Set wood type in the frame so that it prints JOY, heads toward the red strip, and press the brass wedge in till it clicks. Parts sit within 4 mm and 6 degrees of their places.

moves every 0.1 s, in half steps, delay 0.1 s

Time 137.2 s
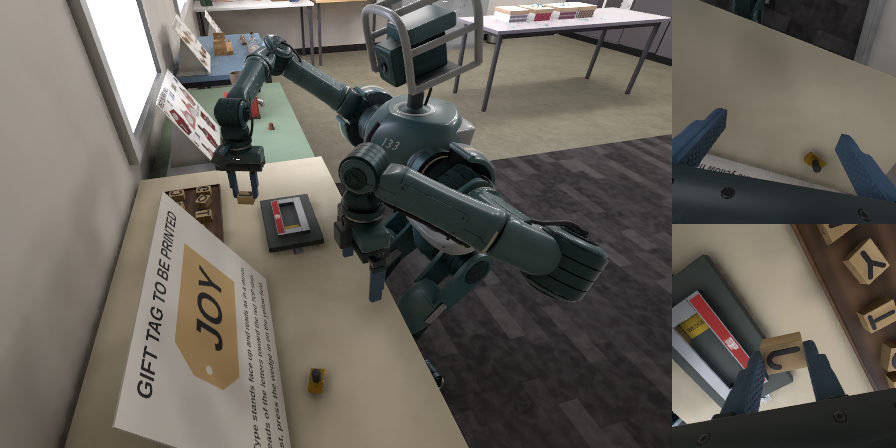C537 R446635459499600499400499495039e457565532 L508624373500600500536500407110e574591346

R603516535502462499500
R582530528501476497500
R545538518501488497500
R516534505
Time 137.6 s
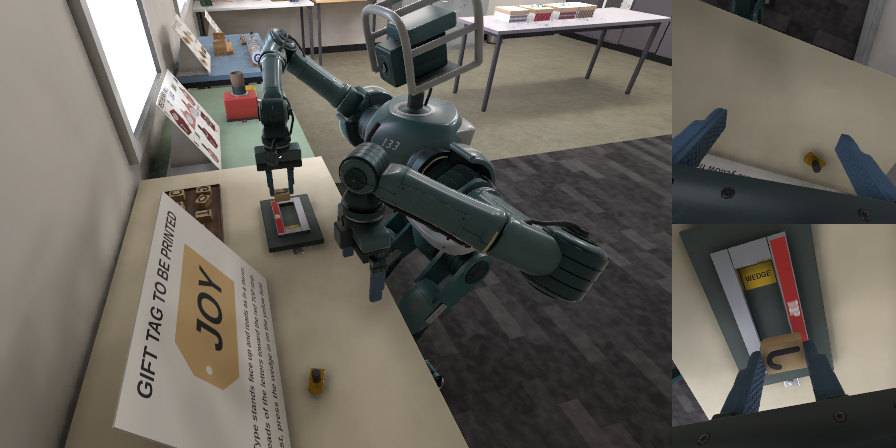C537 R463640465500600500403499475039e458565538 L508624373500600500536500407110e574591346

R504520500
hold
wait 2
R498500501
R500504504
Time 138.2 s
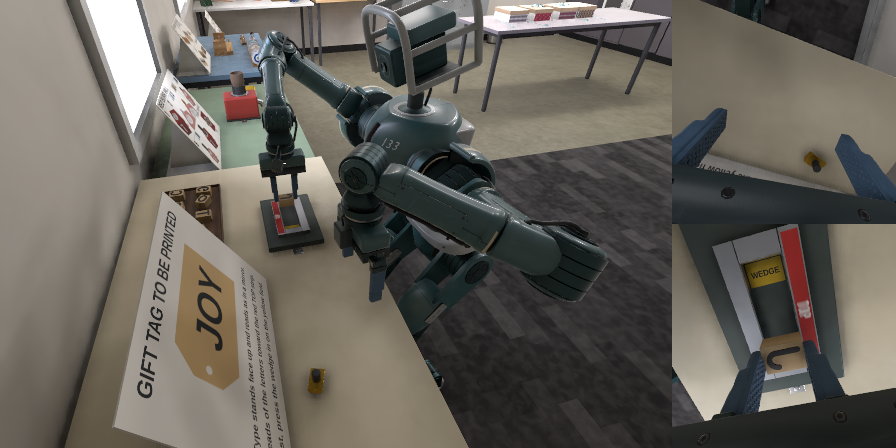C537 R464643465500600500403500475039e457566537 L508624373500600500536500407110e574591346

R500508509
R500508509
R499508507
R498508505
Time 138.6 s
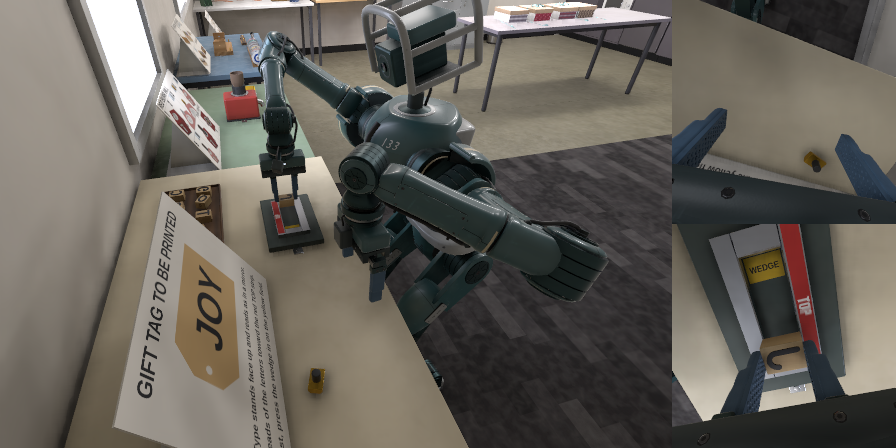C537 R464644467500600500403500475039e457566538 L508624373500600500536500407110e574591346

R497510504502500499500e501496497
R499510503
R501510502
R499512503
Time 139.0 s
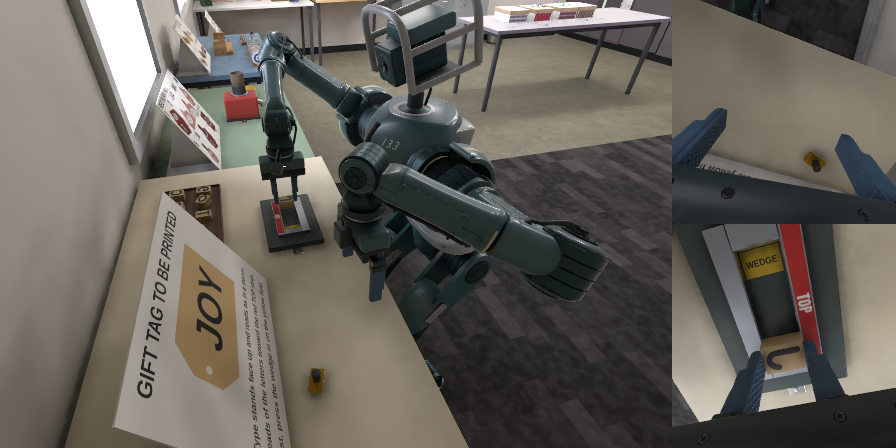C537 R464646468501600501403501475039e457566538 L508624373500600500536500407110e574591346

R498510501
R498510501
R499510503
R499510503
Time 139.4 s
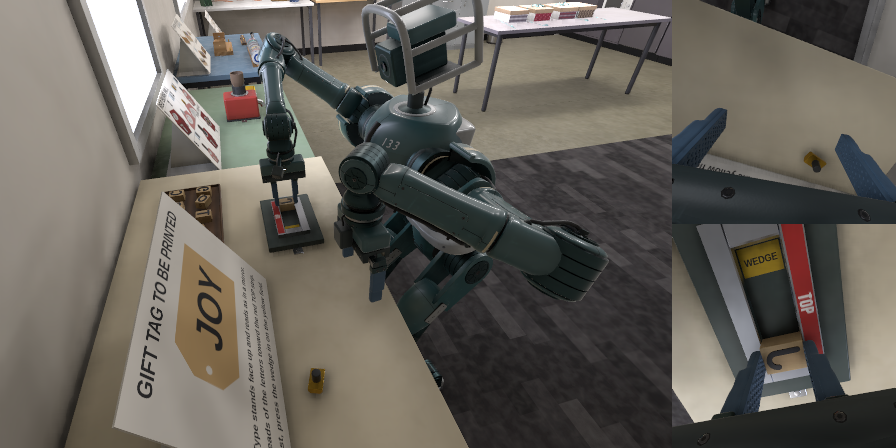C537 R464649468501600501403501475039e456567538 L508624373500600500536500407110e574591346

hold
R500502500501500502511
hold
hold
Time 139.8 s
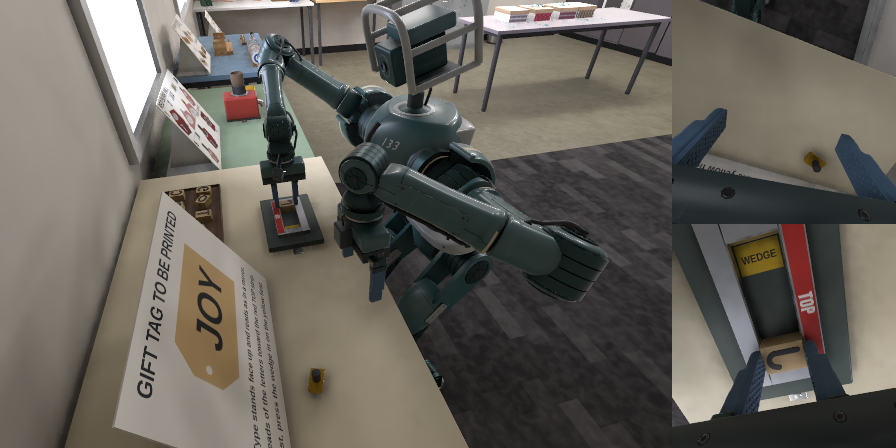C537 R464650468500600501403500475049e456567537 L508624373500600500536500407110e574591346

hold
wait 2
R500478500
R494456501500504500500
R471442506499520498500
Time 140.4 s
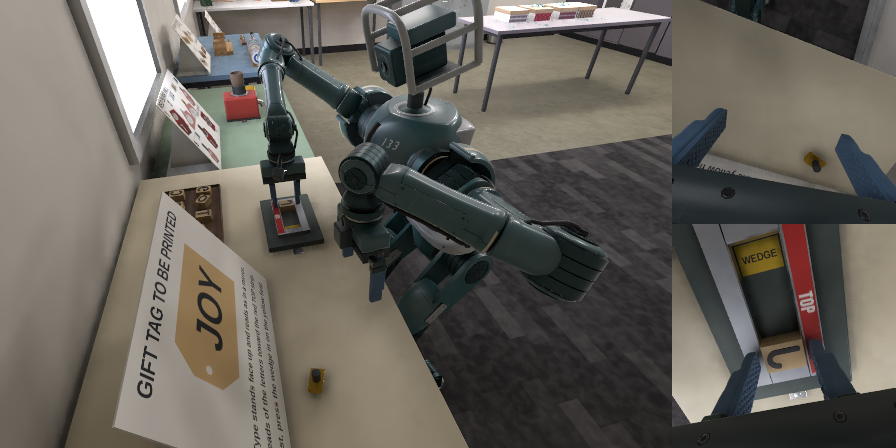C537 R463646468500600501403500475050e457566539 L508624373500600500536500407110e574591346

R446440509499542498500
R431456510498562501500e516486519
R426480513500576500500e511488508
R424494514500582500500
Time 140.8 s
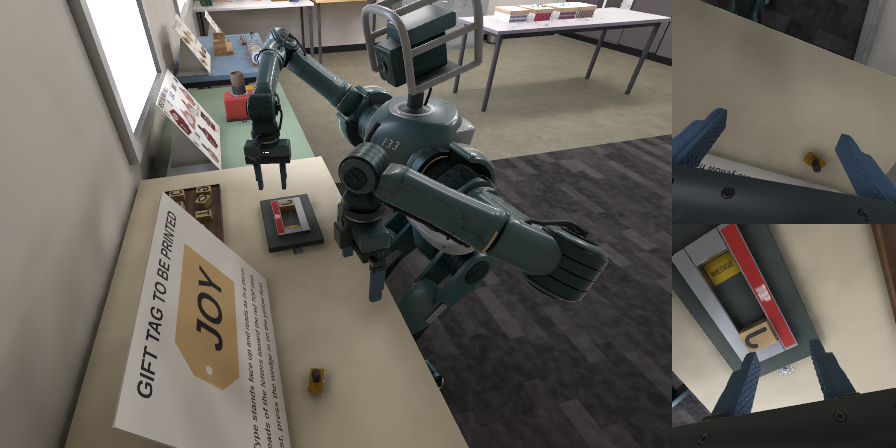C537 R451636470500600500401500512050e460563543 L508625373500600500536500407110e574591346

R423500512500584500500
R421504513500584500500
R421504513501582502500e487518496
R423504512501582502500e482524496
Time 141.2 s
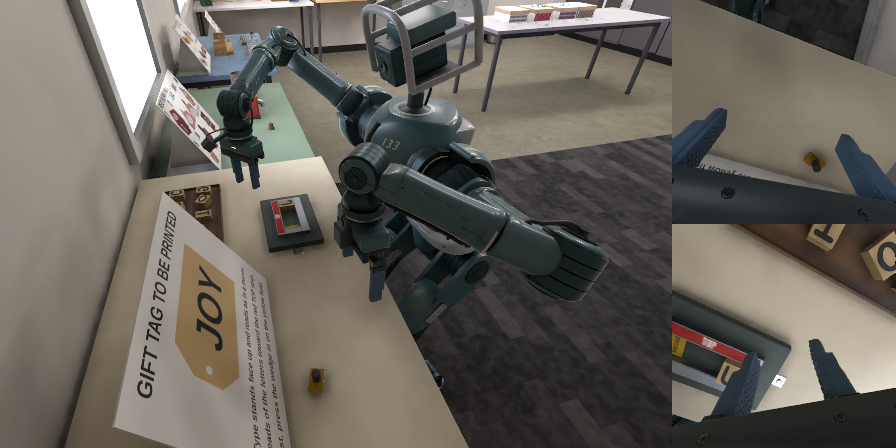C537 R434636473501600500428501569050e458565542 L508624373500600500536500407110e574591346

R421504513499584503500e481526494
R423506512498582501500e481526489
R423510512500580500500e479530486
R420518514500574500500
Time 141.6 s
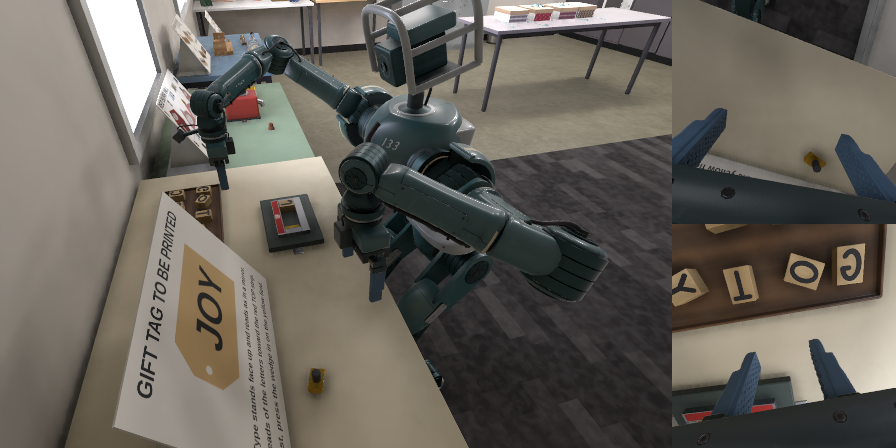C537 R417637476500600500483500599050e454571540 L508624373500600500536500407110e574591346

R423526512501558502500e479534477
R446534509501534502500e479538486
R475536504
R492522502
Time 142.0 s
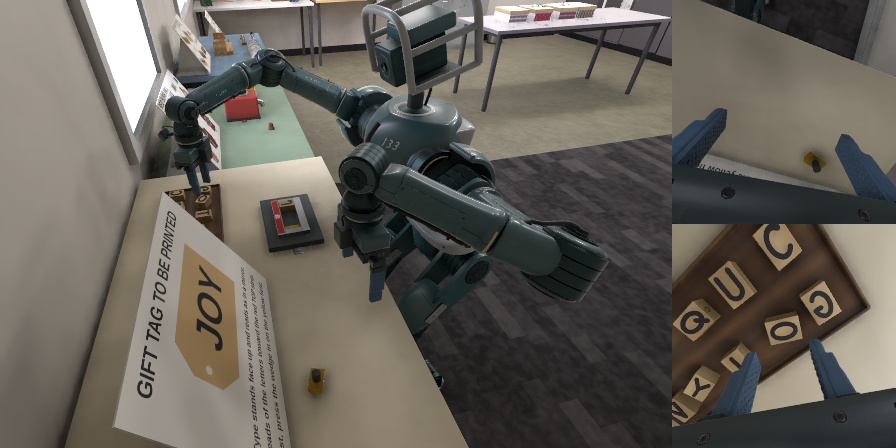C537 R403644479500600500519500598050e450579536 L508624373500600500536500407110e574591346

hold
hold
R500498500500500500500
hold
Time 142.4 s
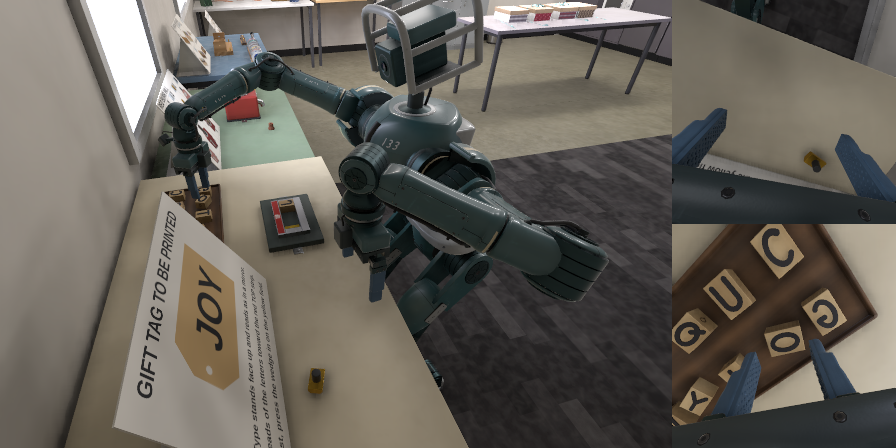C537 R402645479500600500519500598050e450579537 L508624373500600500536500407110e574591346

R500502500
R502518499500498500500
R502536499499496498500
R500536500
R501526502
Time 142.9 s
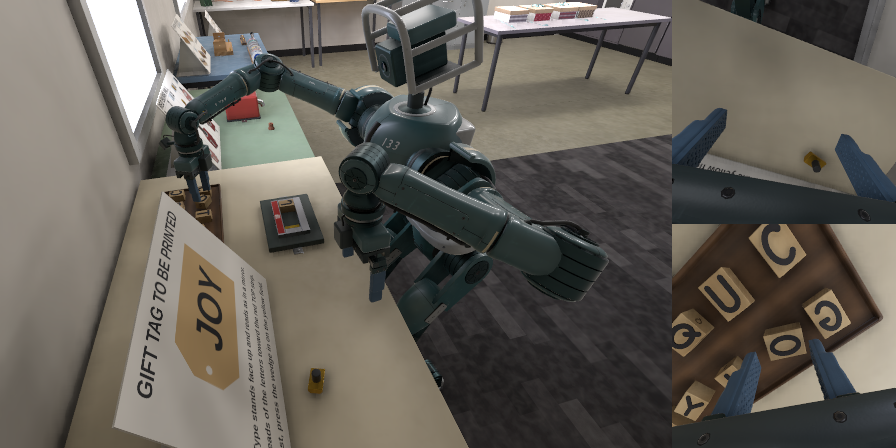C537 R403650479500600500517500599050e449581537 L508624373500600500536500407110e574591346

R500512500
R500506500
hold
hold
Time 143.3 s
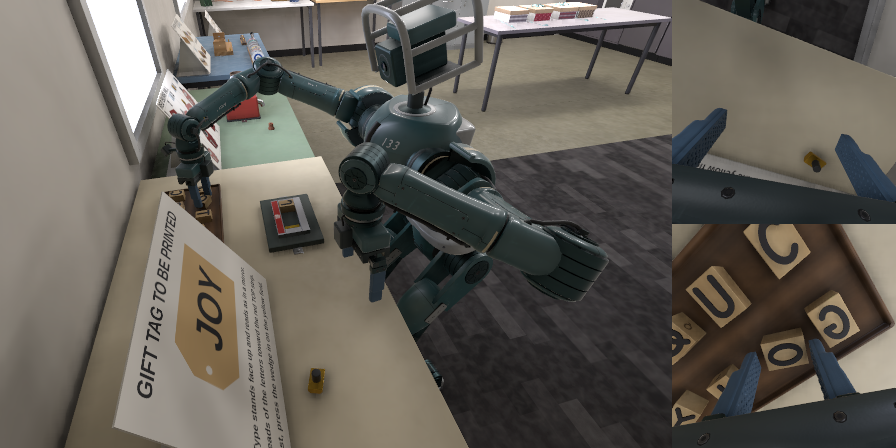C537 R403653479500600500517500599050e448582537 L508624373500600500536500407110e574591346

R500498500500500500481
hold
hold
R500500500
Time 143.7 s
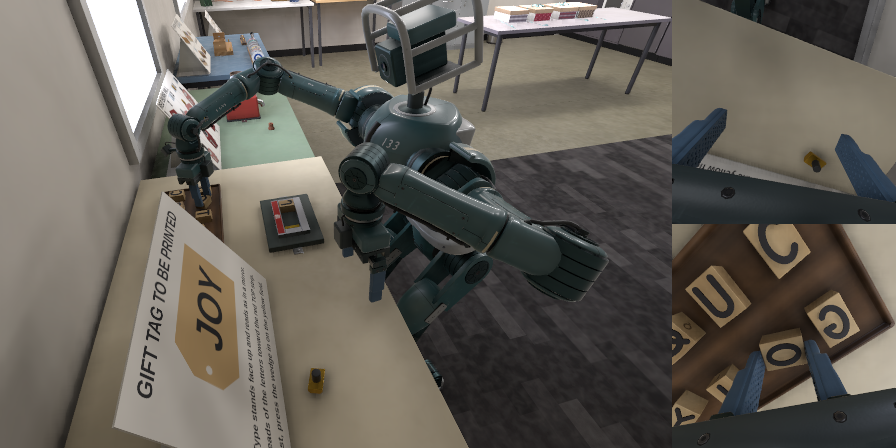C537 R403653479500600500517500599039e448582537 L508624373500600500536500407110e574591346

hold
hold
R500480500
R506456499500496500500
R528438493500480500500
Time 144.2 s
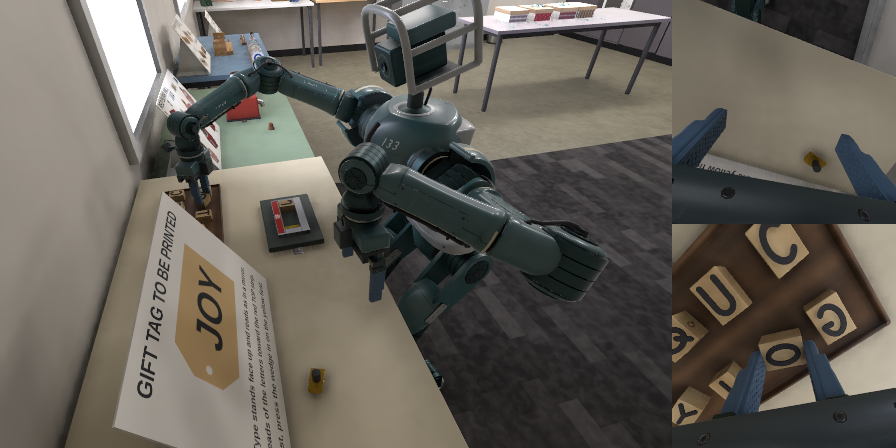C537 R403648479500600500516500599039e449580537 L508624373500600500536500407110e574591346

R554434486500460500500
R569450481501438502500
R577470479500424500500
R579486478502418499500
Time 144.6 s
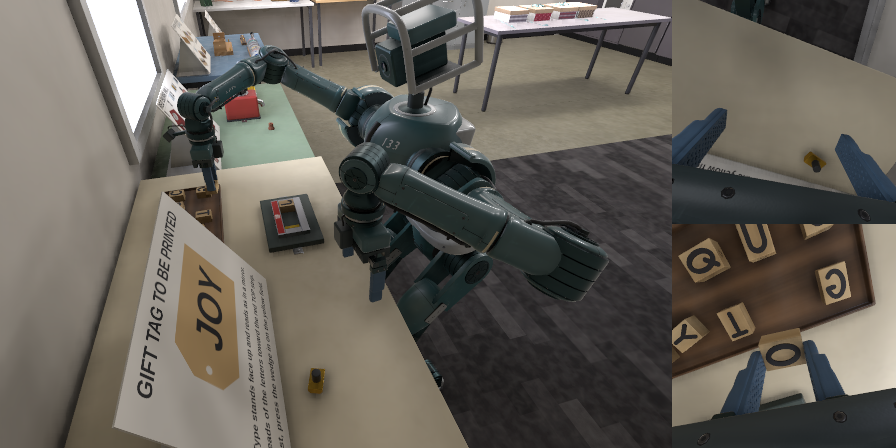C537 R417637475500600500472500596039e452575541 L508624373500600500536500407110e574591346

R580492477500418500500e509488509
R582494476500418500500
R583494478500416500500
R583496478501416497500
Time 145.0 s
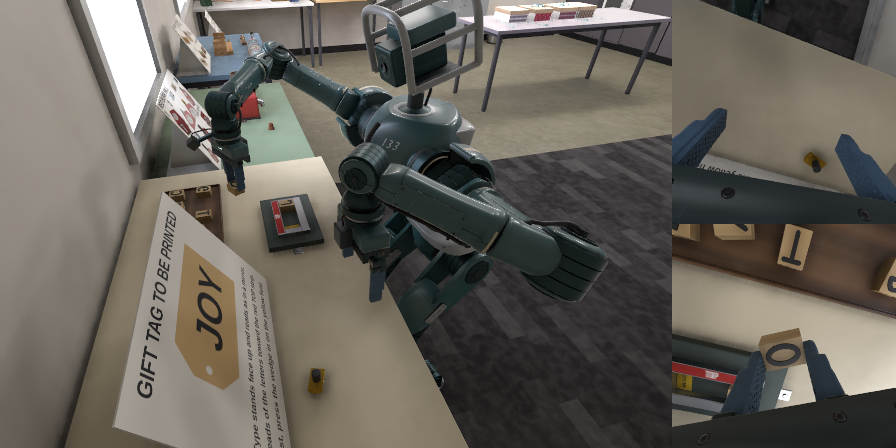C537 R435635470499600500420499560039e454573542 L508624373500600500536500407110e574591346

R580498477501418497500
R582498476500418500500
R582500476500418500500e499494480
R582510476499430498500
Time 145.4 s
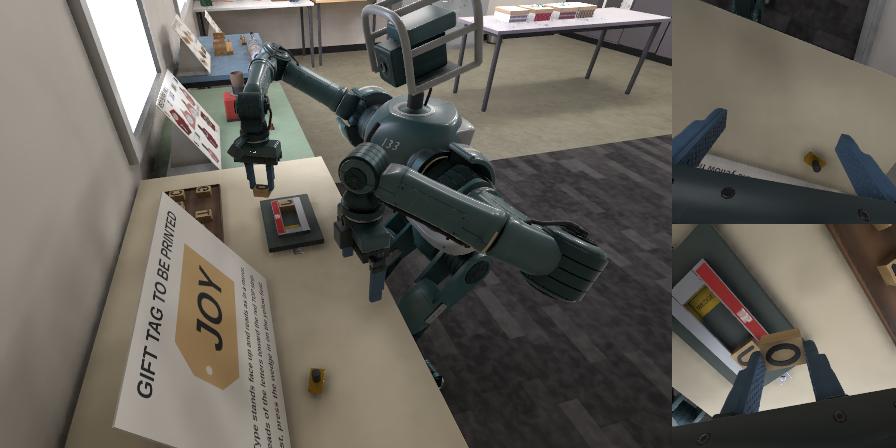C537 R453635465499600500400499502039e453573539 L508624373500600500536500407110e574591346

R580522477499442498500
R554534486500468500500
R523538493500490500500
R505524497
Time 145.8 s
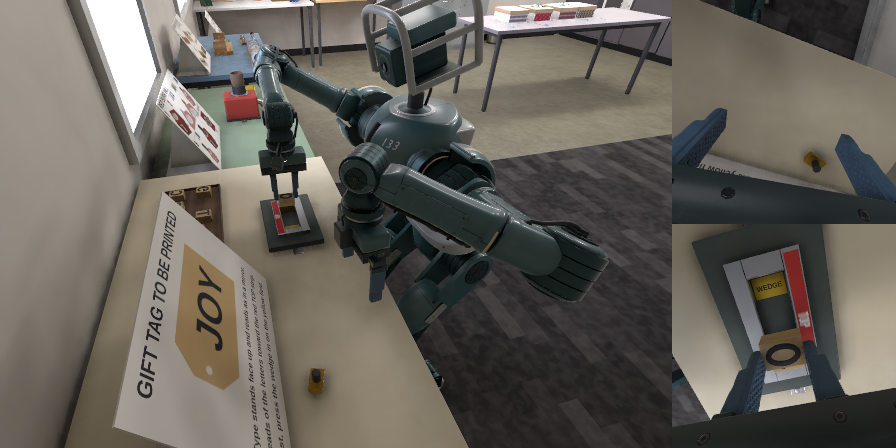C537 R465641461500600500403500474039e452574534 L508624373500600500536500407110e574591346

R502508499
R500500500
hold
hold
R498504501
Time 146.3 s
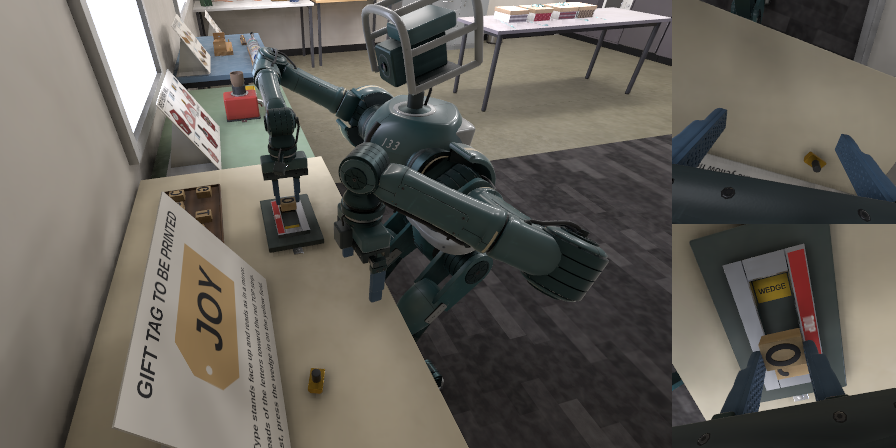C537 R466642461500600499403500475039e451575534 L508624373500600500536500407110e574591346

R498508501502500499500
R498510501
R500510500
R500512500
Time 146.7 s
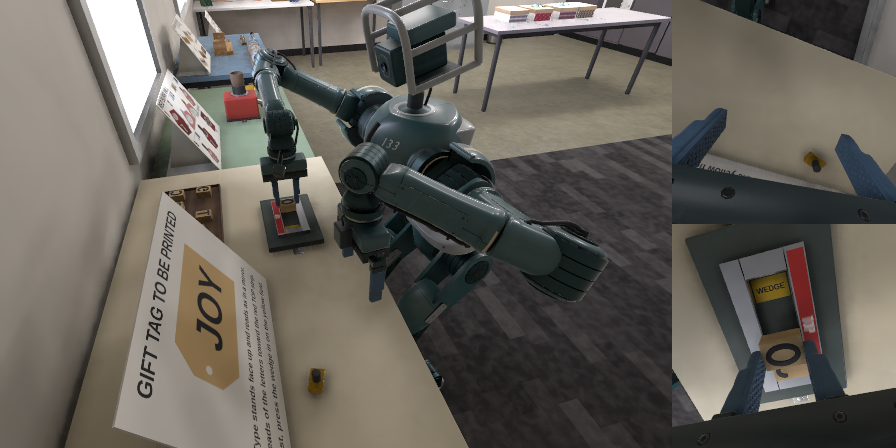C537 R465644461500600500403500475039e451576534 L508624373500600500536500407110e574591346

R500512500
R500510500
R500510500
R499510503
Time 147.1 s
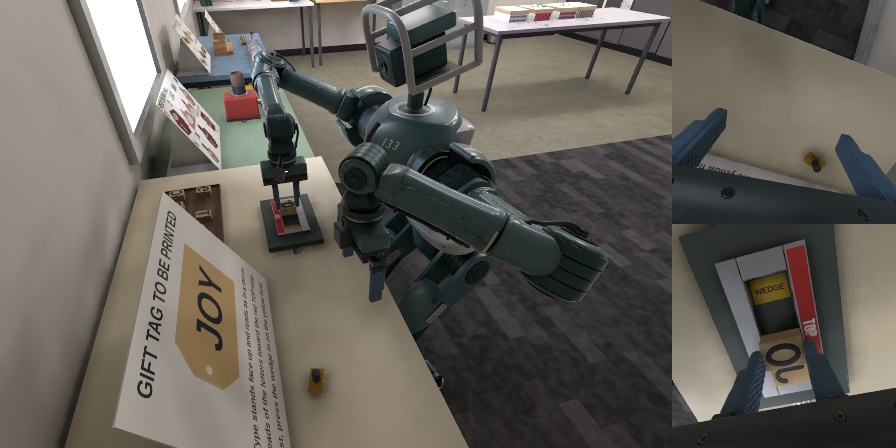C537 R465647461500600500403500475039e450577533 L508624373500600500536500407110e574591346

R499510503
R499510503
R498510501
R500506500
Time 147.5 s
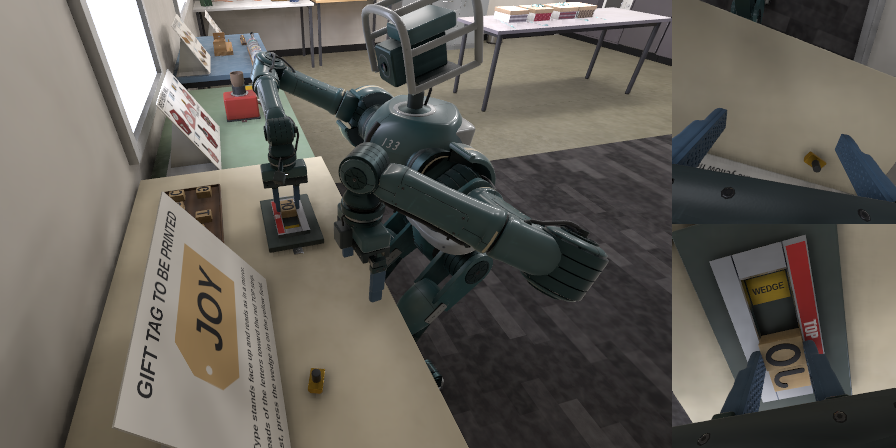C537 R465649462500600500403500475039e450578533 L508624373500600500536500407110e574591346

R500502500500500500511
hold
hold
hold
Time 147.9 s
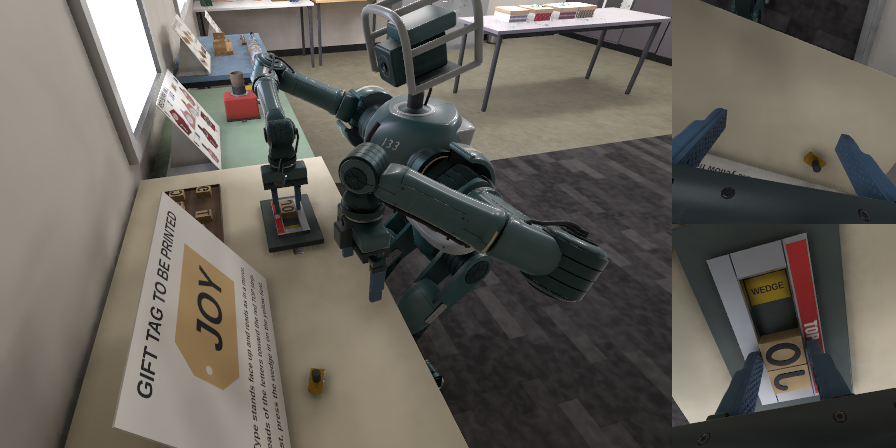C537 R465649462501600500403501475050e450578533 L508624373500600500536500407110e574591346

hold
hold
R500480500
R495458498500504500503e512476505
R470442490500518500500
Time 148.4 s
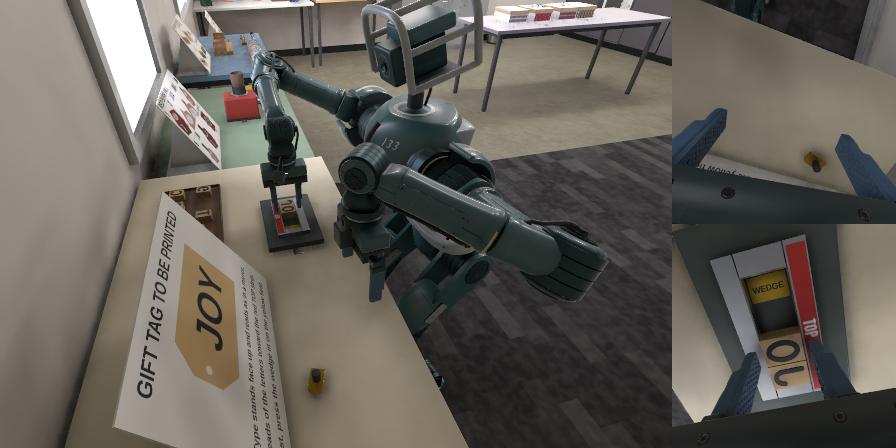C537 R465645462500600500403500476051e451576534 L508624373500600500536500407110e574591346

R441438481500536500500
R416458471500556500500
R400482466500574500500
R392500465500582500500
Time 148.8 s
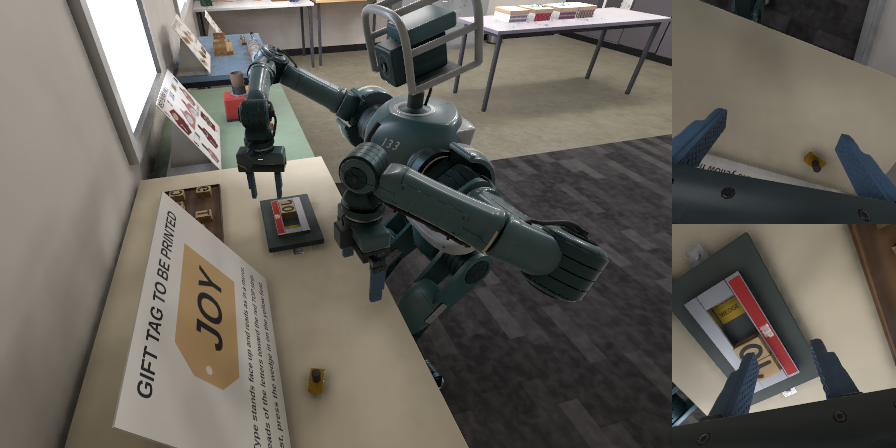C537 R447636456501600500401501516053e452573530 L508624373500600500536500407110e574591346

R390506464499582503500
R392510465499582503500e498510443
R392512465500582500500e498518434
R397522465500570500500e497530428
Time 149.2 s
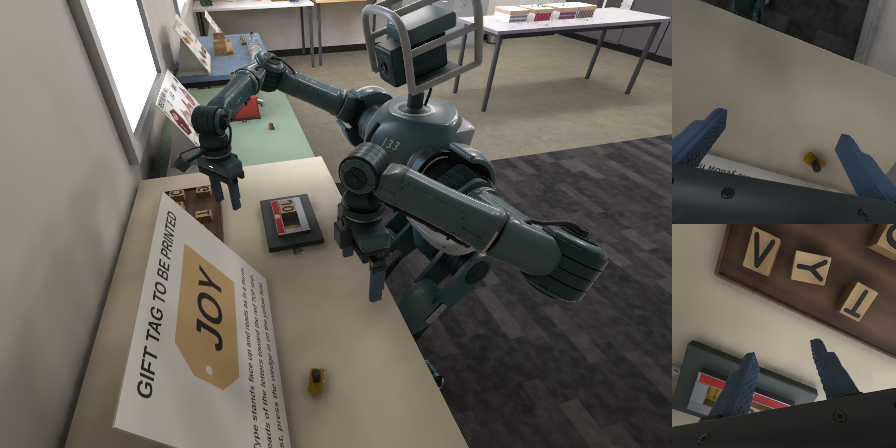C537 R424637448501600500429500571053e451576518 L508624373500600500536500407110e574591346

R409532470499554503500
R441538481499530503500
R473538491
R489524496
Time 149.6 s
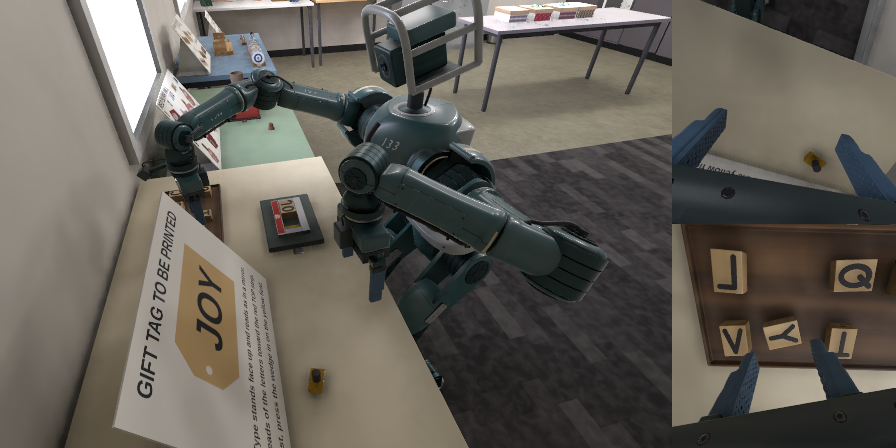C537 R410645444501600500450500586053e450584507 L508624373500600500536500407110e574591346

hold
R500502500
hold
R500504500
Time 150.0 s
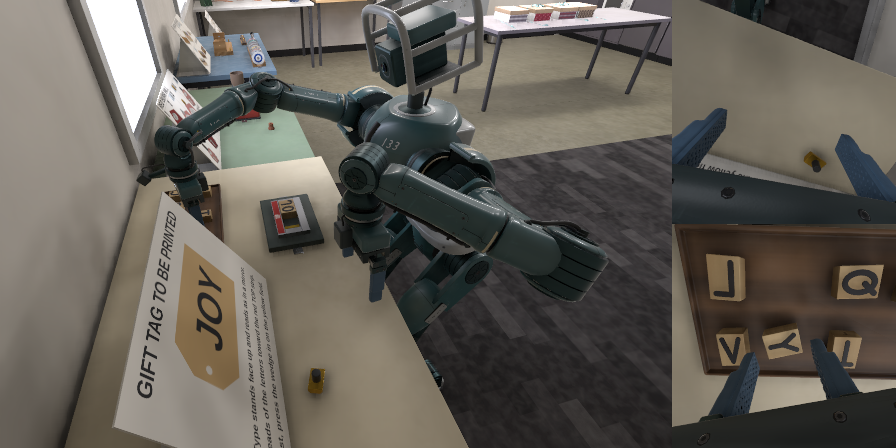C537 R410646444500600500449500586053e450584507 L508624373500600500536500407110e574591346

R500518500
R499534498
R499534498
R500524500
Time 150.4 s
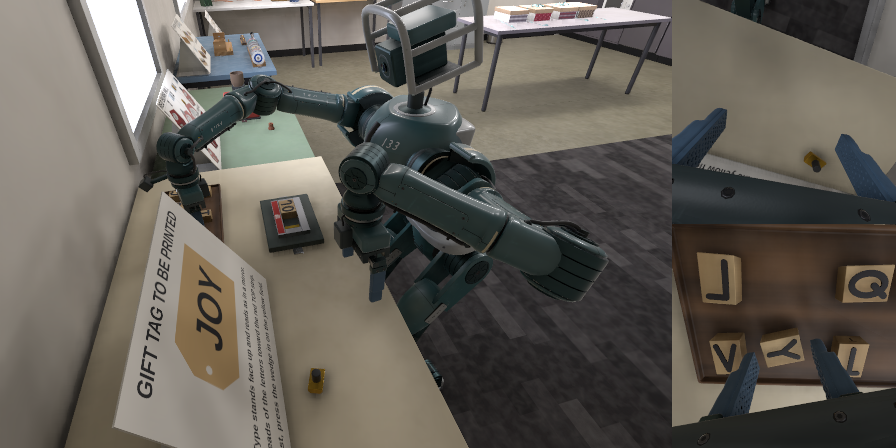C537 R410651444500600500449500586053e449587507 L508624373500600500536500407110e574591346

R500512500
hold
hold
R502500499500500500478
hold
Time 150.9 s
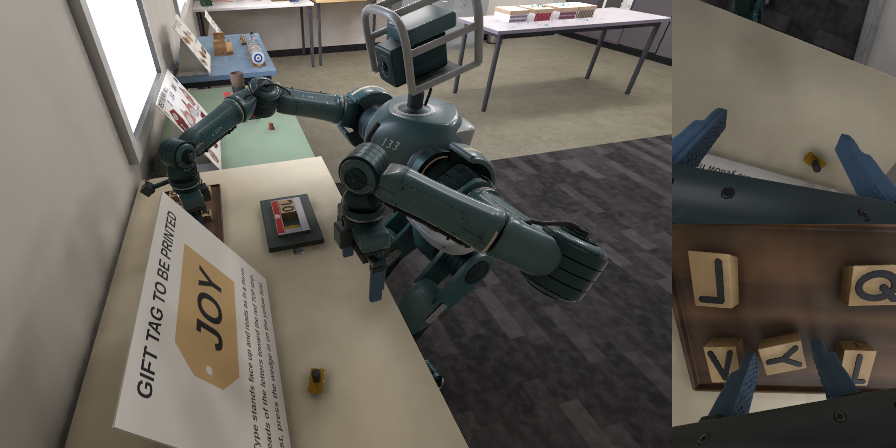C537 R410653444500600500449500586053e449588507 L508624373500600500536500407110e574591346

R500500500
hold
hold
hold
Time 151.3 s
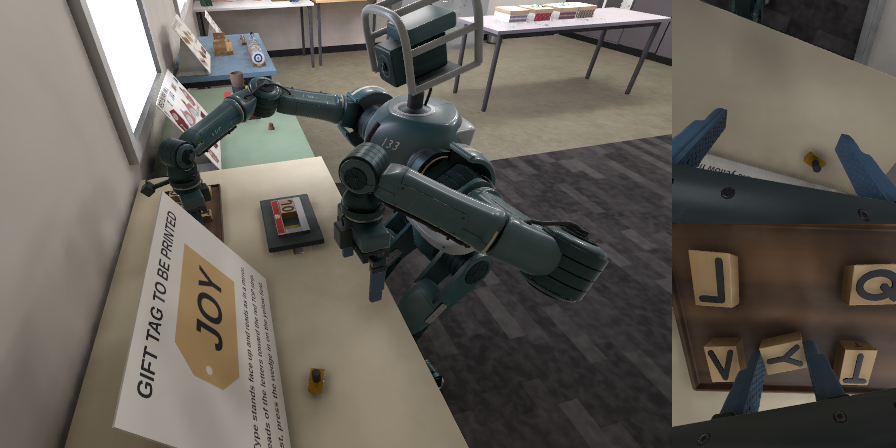C537 R410653444500600500449500586039e449588507 L508624373500600500536500407110e574591346

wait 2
R500480500
R505458502500498500500
R531438504500482500500
R562430511500464500500
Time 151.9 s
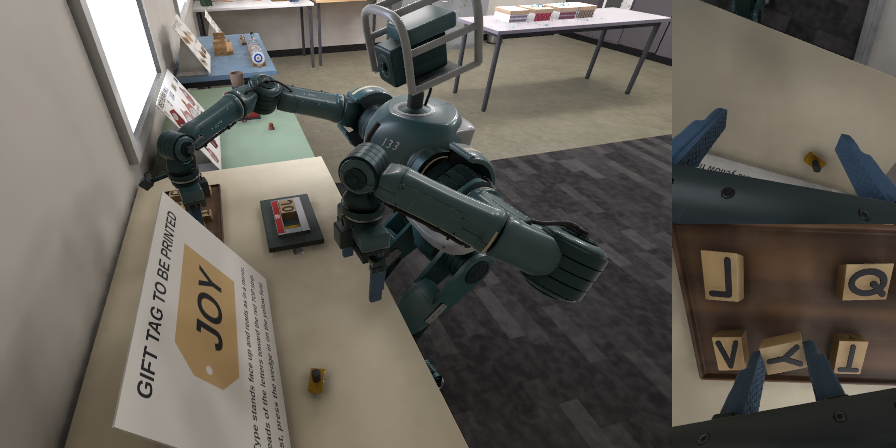C537 R412645444500600500445500583039e450583509 L508625373500600500536500407110e574591346

R587446516500442500500
R606466518502426499500
R615482518502418499500
R615490518502416499500e507478539
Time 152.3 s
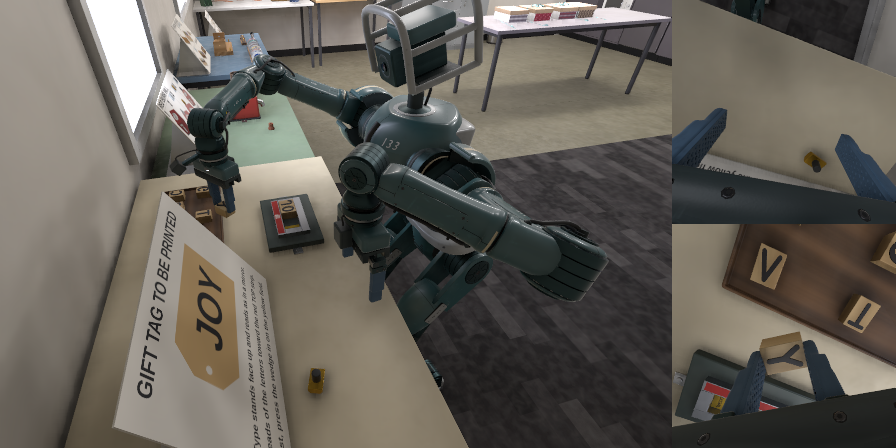C537 R434636447499600500411499545039e451575521 L508624373500600500536500407110e574591346

R617494519502416499500e507482532
R617498519502418499500e505488522
R610510518501430497500e503496514
R596524516501448497500
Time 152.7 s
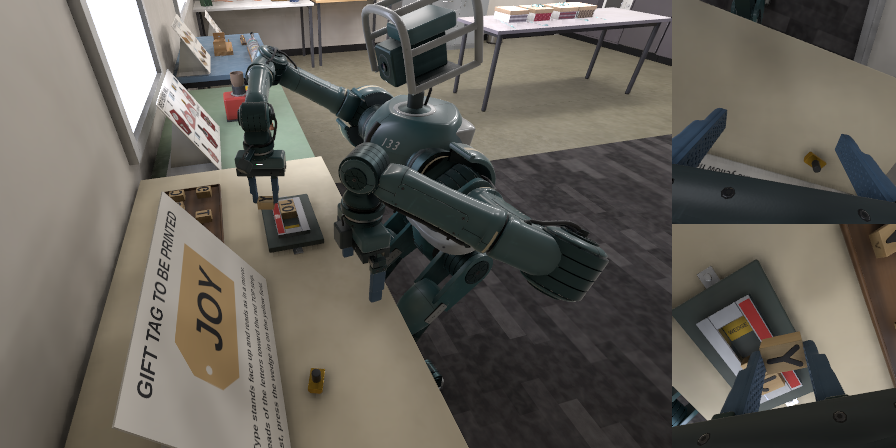C537 R459636452499600500401499488039e453572526 L508624373500600500536500407110e574591346

R564536510501468497500
R526536503
R506524499
R500508500
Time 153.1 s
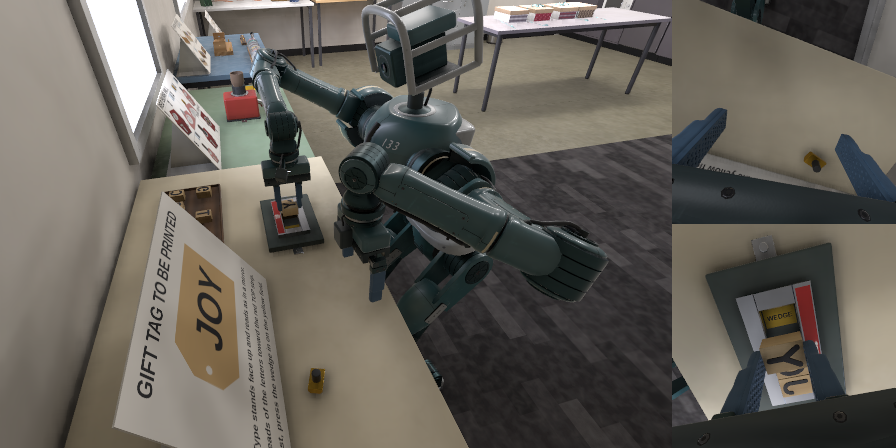C537 R468642453500600500403500474039e452574525 L508624373500600500536500407110e574591346

hold
hold
R500502500
R500506500
R498510501499502503500
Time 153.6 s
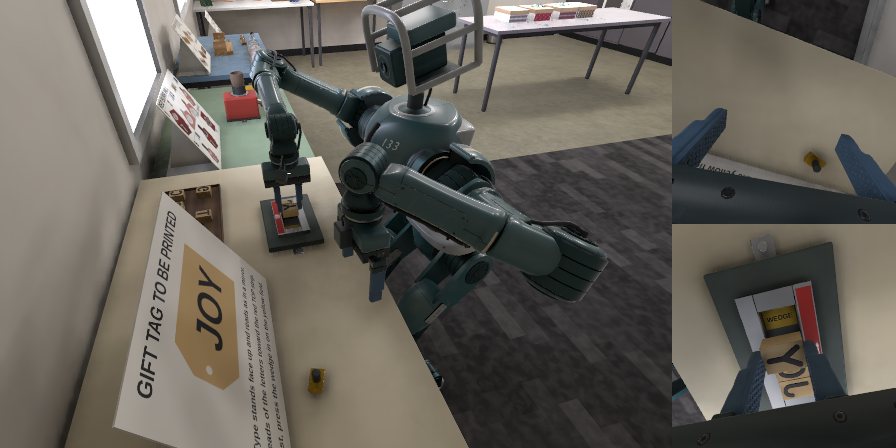C537 R468643453500600500403500474039e451574525 L508624373500600500536500407110e574591346

R498510501
R498510501
R500512500
R500512500
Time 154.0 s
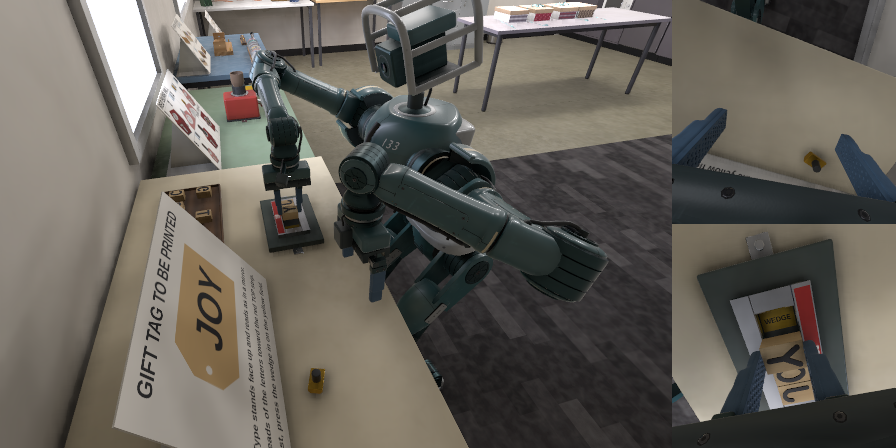C537 R467646453499600500403499475039e451575525 L508624373500600500536500407110e574591346

R500510500
R500510500
R498510501
R499510503
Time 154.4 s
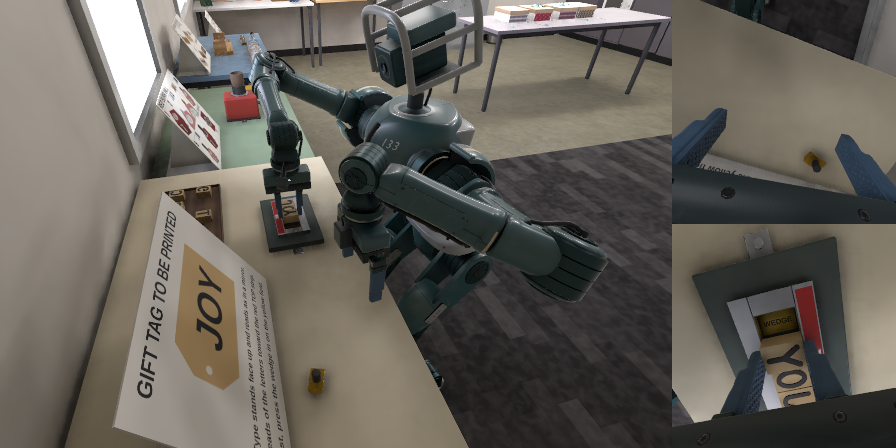C537 R467648453499600500403499475039e450576525 L508624373500600500536500407110e574591346

R499512503
R498512501
R500506500
R500502500500500500511
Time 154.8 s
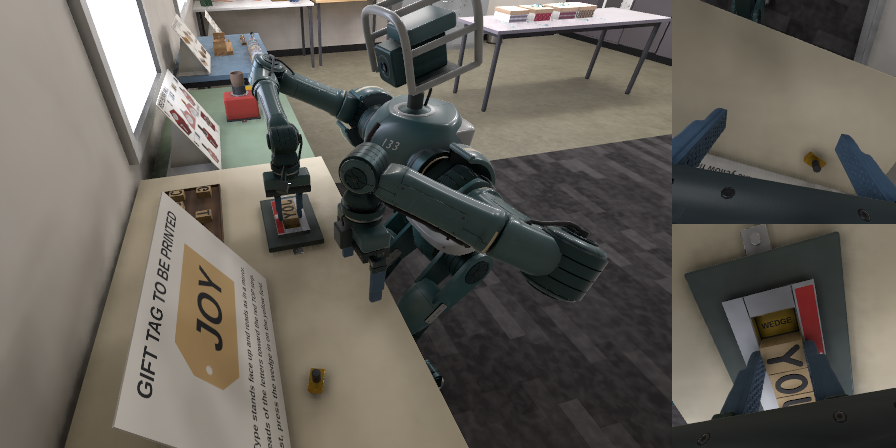C537 R467650454499600500403499475039e450577525 L508624373500600500536500407110e574591346

hold
hold
hold
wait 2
R500482500 L494504488500488500460
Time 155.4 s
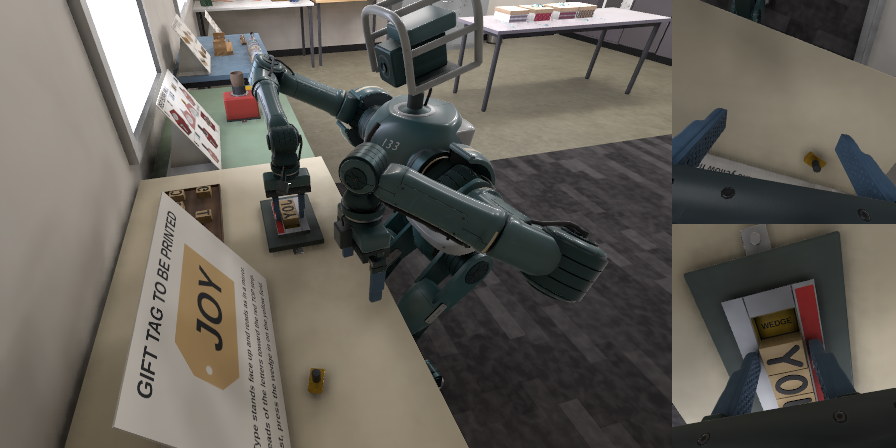C537 R467650454499600500403499475050e450577525 L508624373500600500536500407110e574591346

R500460504 L486508476500470500460
R496440522 L482512469500448500460
R487428545e516472557 L480512470498430501460
R480436575e518480585 L480512470500418500460
